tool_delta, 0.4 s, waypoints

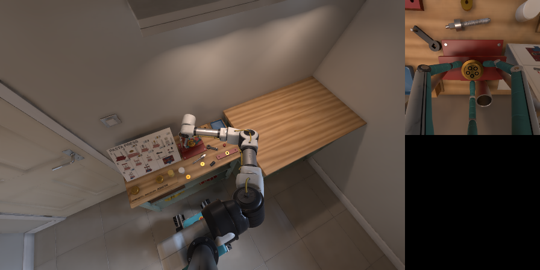R -88 1124 560, -1 100 0, -100 -1 8, 60, tips 0 -37 199, 32 18 199, -32 18 199. Camera 1212, 0 87 49, 100 0 0

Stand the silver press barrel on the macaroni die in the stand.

R500501494500500500507t500497501i504502500m497501500
